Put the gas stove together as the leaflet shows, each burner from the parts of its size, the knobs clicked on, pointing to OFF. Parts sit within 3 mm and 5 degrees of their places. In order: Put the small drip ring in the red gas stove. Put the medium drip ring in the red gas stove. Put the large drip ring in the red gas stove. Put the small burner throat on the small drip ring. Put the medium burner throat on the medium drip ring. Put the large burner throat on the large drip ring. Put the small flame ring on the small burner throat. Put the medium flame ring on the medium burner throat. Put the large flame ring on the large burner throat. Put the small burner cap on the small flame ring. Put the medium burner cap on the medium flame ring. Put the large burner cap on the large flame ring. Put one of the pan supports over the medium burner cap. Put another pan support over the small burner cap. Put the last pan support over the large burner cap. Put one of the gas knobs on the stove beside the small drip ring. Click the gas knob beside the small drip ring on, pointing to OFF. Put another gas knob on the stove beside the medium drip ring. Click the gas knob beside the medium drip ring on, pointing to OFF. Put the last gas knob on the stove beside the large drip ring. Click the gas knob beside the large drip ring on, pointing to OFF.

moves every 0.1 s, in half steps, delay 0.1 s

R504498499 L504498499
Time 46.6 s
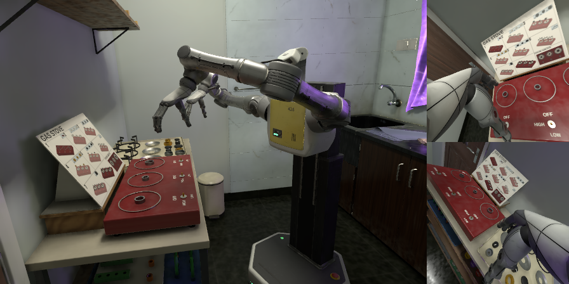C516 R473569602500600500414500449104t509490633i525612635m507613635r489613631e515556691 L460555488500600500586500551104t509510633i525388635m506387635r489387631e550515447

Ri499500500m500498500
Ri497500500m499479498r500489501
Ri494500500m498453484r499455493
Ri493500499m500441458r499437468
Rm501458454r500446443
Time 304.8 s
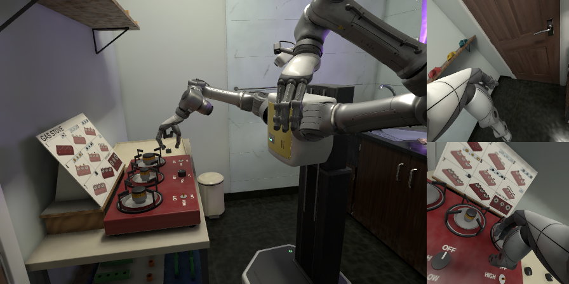C516 R444587540500600499401500511043t514521634i526580636m507581635r489543571e477533626 L542533397500600500553500585104t509510633i525388635m506387635r489387631e625525387

R469504610502524499500
R470504611503524500500
R473504612501526502500
R477506611501526502500e548494562
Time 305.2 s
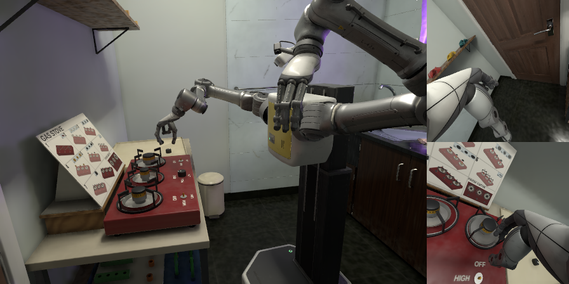C516 R439589560500600500403500526043t514521634i526580636m507581636r489543571e486534641 L542533397500600500553500585104t509510633i525388635m506387635r489387631e625525387

R480510611500524500500
R480512611500524500500
R479524610500526500500
R481534606503526500500
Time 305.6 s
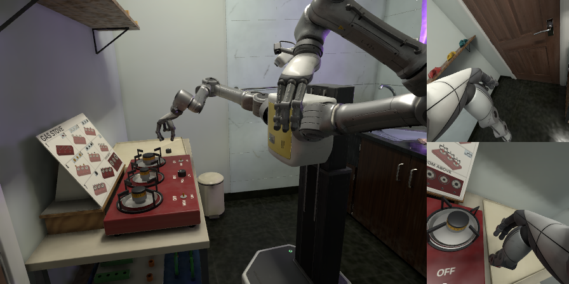C516 R434592582500600499410501543043t514521634i526580636m507581636r489543571e497534653 L542533397499600500553500585104t509510633i525388635m506387635r489387631e625525387

R482550597503524500500
R485560588501524502500
R489572570500520500500
R492576550500514500500e504524509
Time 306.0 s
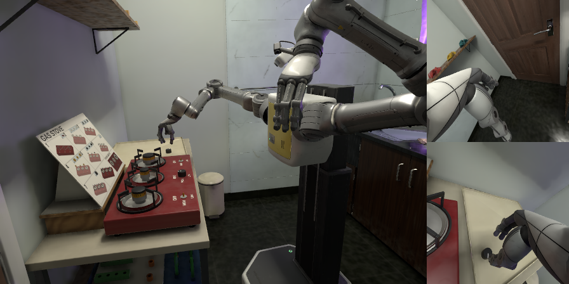C516 R431604600500600500418500557043t514521634i526580636m507581636r489543571e502538659 L542533397500600500553500585104t509510633i525388635m506387635r489387631e625525387

R495572531501510502500e497522502
R497562517
R502548509
R502534503
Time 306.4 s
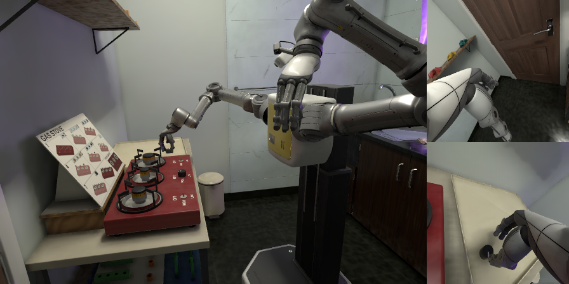C516 R430618605500600500420500560043t514521634i526580636m507581636r489543571e502543659 L542533397500600500553500585104t509510633i525388635m506387635r489387631e624525387

R501522502
R503512500
R503504500
hold
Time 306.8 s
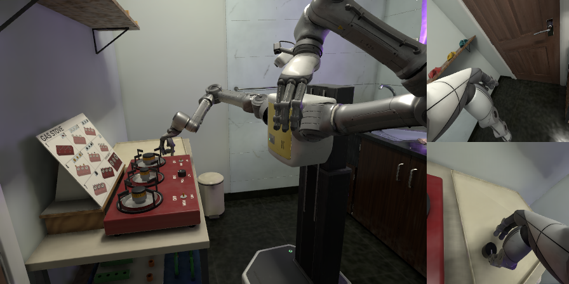C516 R430621605500600500420500560043t514521634i526580636m507581636r489543571e501544659 L542533397500600500553500585104t509510633i525388635m506387635r489387631e624525387

hold
hold
hold
R502498499
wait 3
R501516502
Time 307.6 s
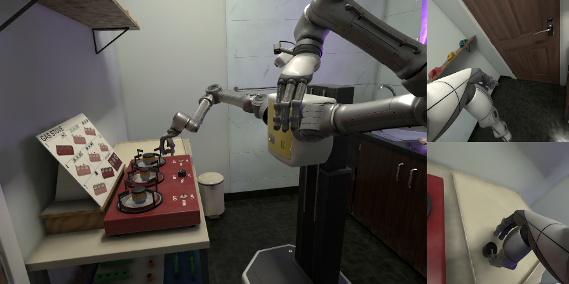C516 R430621605500600500420500560043t514521634i526580636m507581636r489543571e501544659 L542533397500600500553500585104t509510633i525388635m506387635r489387631e624525387

R501532502
R503538500
R502530499
R503518500
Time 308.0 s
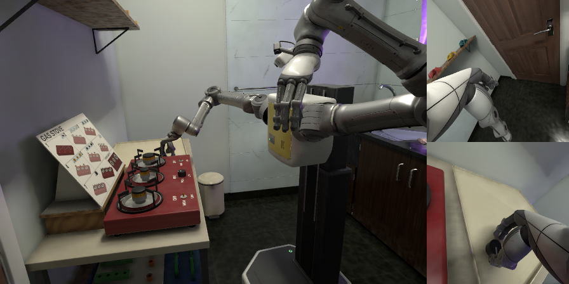C516 R430627605500600500420500560043t514521634i526580636m507581636r489543571e500548658 L542533397500600500553500585104t509510633i525388635m506387635r489387631e624525387

hold
hold
hold
Rt500503500i500496500m500496500
R500498500t501504500i500494500m500495500
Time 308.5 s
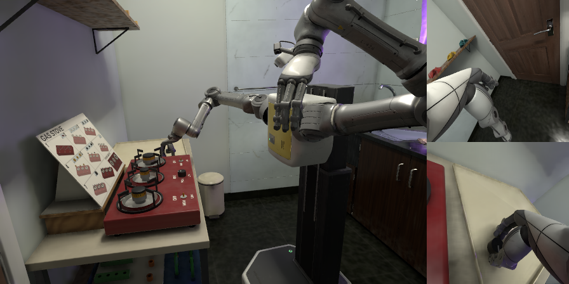C516 R430628605500600500420500560042t514522634i526580636m507580636r489543571e500549658 L542533397500600500553500585104t509510633i525388635m506387635r489387631e624525387

Rm500495500
Rt501504500i500494500m500495500
Rt501504500i500494500m500495500
Ri500494500m500494500
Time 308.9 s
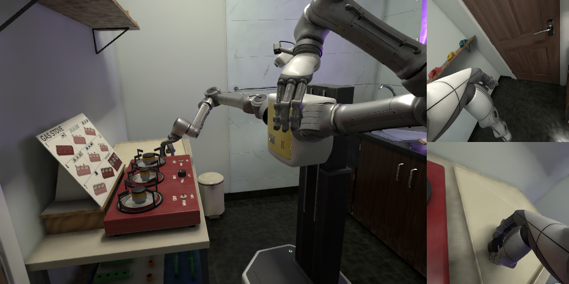C516 R430628605500600500420500560031t514525634i526572636m507574636r489543571e500549658 L542533397500600500553500585104t509510633i525388635m506387635r489387631e624525387

Rt500501500i500499500m500499500
Rt500505499i499498499m500498499
Rt501510498i499497499m500496498r500500497
Rt501513497i499495498m499494497
R503486500t501512498r500500497
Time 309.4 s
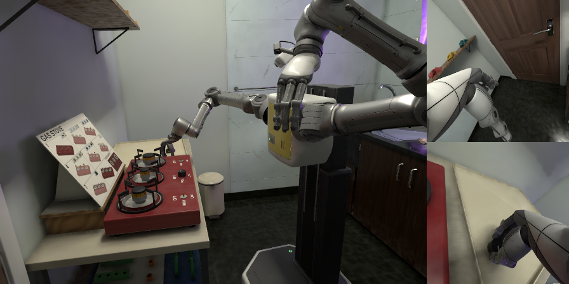C516 R430628605500600500420500560030t515526634i526571636m507573636r489544570e500549658 L542533397500600500553500585104t509510633i525388635m506387635r489387631e624525387

R503464500t501512498i499494499m500493498r500500497
R503436500t501512498r500500497
R502414499499498498500t501512498r500500497e512454503
R503400490499488498500t501512497r500501497
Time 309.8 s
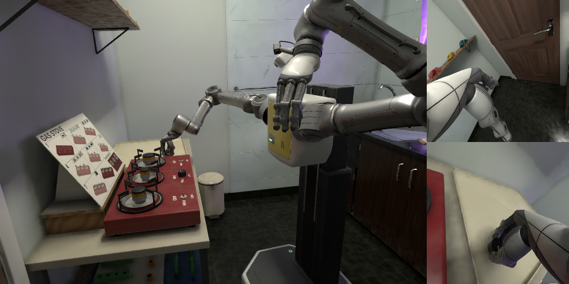C516 R430617604500600500420500560029t515526634i526570636m507572636r489544565e502543659 L542533397500600500553500585104t509510633i525388635m506387635r489387631e624525387

R508394477500472500500t501513497r500501497
R512404466500458500500t501513497m499494498r500501497
R514422455500450500500t501512497r500501497
R515440447500448500500t501512497
